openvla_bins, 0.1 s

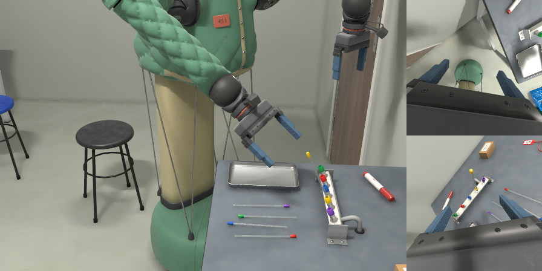R 201 31 1230, 70 71 -10, -65 57 -50, 110. L 444 -197 1489, 1 89 46, -77 30 -56, 110. Camera 766, -1 -89 -46

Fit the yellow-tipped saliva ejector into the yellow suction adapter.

done
